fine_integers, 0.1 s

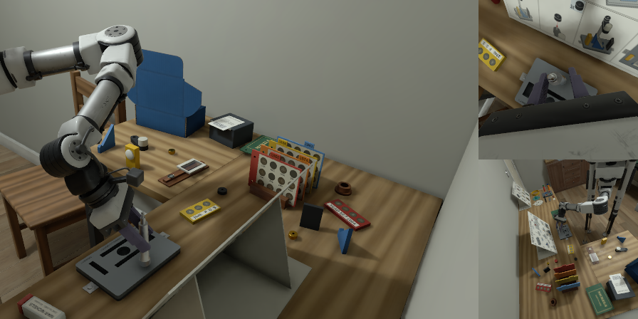R 600 -354 88, 56 -13 -82, -22 -98 0, 38. Base. Camera 552 -963 606, 32 82 -48, 95 -31 9
60009,-35352,8833,29157,-3230,9153,3833,0,0,0

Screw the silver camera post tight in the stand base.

60025,-35394,9004,29676,-3250,7488,3833,-2,3,1
